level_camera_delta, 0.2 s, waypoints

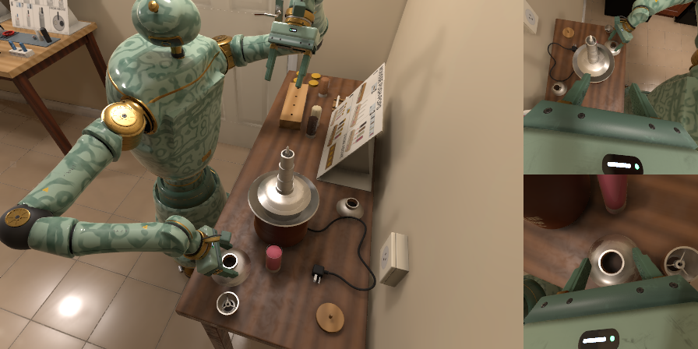R -86 750 359, 51 85 14, 25 1 -97, 74. L 54 372 652, -25 78 -57, -91 1 41, 70. Base. Camera 792, 0 74 67, 100 0 0

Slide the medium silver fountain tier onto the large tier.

R501501500500500499500 L500501499 B500500500
